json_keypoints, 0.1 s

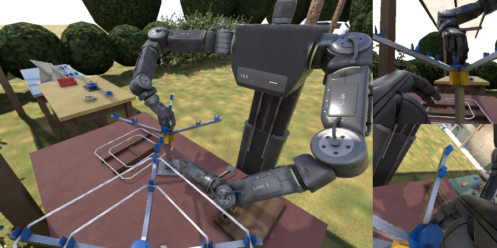R 400 -238 248, -1 0 -100, -42 91 0, 24, tips 12 20 104, 20 57 105, 5 57 105, -8 35 48, -18 35 43. L 423 -67 160, -41 -74 -53, -52 67 -53, 40, tips 12 -13 105, 20 -66 105, 5 -65 105, -9 -34 55, -18 -33 50. Base. Camera 774 274 641, -59 -62 -52, -72 69 1
{"right": {"points": [401.0, -237.1, 368.5, 409.3, -257.7, 248.5, 390.9, -217.5, 248.5], "thumb": [11.9, 19.8, 104.1], "index": [19.7, 56.7, 105.0], "middle": [4.9, 56.6, 105.2], "ring": [-8.3, 34.8, 48.0], "little": [-18.1, 34.6, 43.1]}, "left": {"points": [472.0, 22.5, 223.0, 406.7, -46.5, 143.6, 438.4, -86.8, 175.6], "thumb": [12.3, -12.6, 104.8], "index": [20.0, -65.7, 105.2], "middle": [5.4, -65.5, 105.4], "ring": [-8.5, -34.0, 55.4], "little": [-18.4, -32.9, 49.9]}, "base": [0.0, 0.0, 0.000]}

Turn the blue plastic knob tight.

{"right": {"points": [401.3, -238.2, 368.7, 398.0, -252.6, 248.7, 402.3, -223.4, 248.8], "thumb": [14.7, 34.2, 100.2], "index": [18.7, 48.8, 103.0], "middle": [4.7, 49.2, 103.0], "ring": [-8.3, 35.5, 46.8], "little": [-17.8, 34.5, 43.2]}, "left": {"points": [472.2, 22.8, 223.1, 406.9, -46.2, 143.7, 438.5, -86.5, 175.7], "thumb": [13.0, -12.3, 104.9], "index": [19.5, -66.4, 105.4], "ring": [-8.5, -34.1, 55.2], "little": [-17.9, -32.8, 49.2]}, "base": [0.0, -0.1, 0.000]}
